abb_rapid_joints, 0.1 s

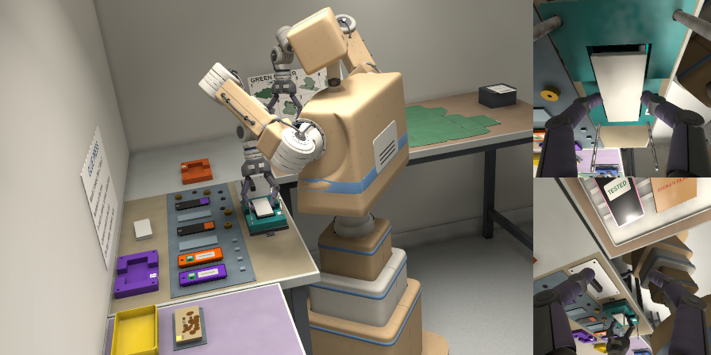R joints 143 43 -124 104 -73 44 -45, 371 -287 184, -6 23 -97, -97 -24 0, 68, tips 0 -43 146, 0 42 147. L joints 129 -9 -123 111 -53 39 -116, 256 118 46, -22 27 -94, -76 -64 -1, 45, tips 0 31 146, 0 -31 147. Torso joints 397. Base. Camera -634 1449 810, 50 -77 -39, -86 -49 -12
T_ROB_R: MoveAbsJ [142.8,42.8,-124.4,103.6,-73.2,44.2,-45.0], vmax, fine, tool0;
T_ROB_R: g_MoveTo 68.2;
T_ROB_R: Set_thumb [0.0,-43.0,145.8];
T_ROB_R: Set_index [0.0,41.8,146.7];
T_ROB_L: MoveAbsJ [128.8,-8.7,-122.7,111.3,-52.7,38.7,-116.5], vmax, fine, tool0;
T_ROB_L: g_MoveTo 45.3;
T_ROB_L: Set_thumb [0.0,30.6,145.9];
T_ROB_L: Set_index [0.0,-31.4,146.6];
Set_torso [397.3];
Set_base [0.0,0.0,0.0];

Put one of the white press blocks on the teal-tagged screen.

T_ROB_R: g_MoveTo 68.5;
T_ROB_R: Set_thumb [0.0,-42.9,145.9];
T_ROB_R: Set_index [0.0,42.2,146.7];
T_ROB_L: MoveAbsJ [127.8,-9.9,-123.3,110.6,-52.8,37.8,-116.2], vmax, fine, tool0;
T_ROB_L: g_MoveTo 30.7;
T_ROB_L: Set_thumb [0.0,23.3,144.2];
T_ROB_L: Set_index [0.0,-21.3,144.8];
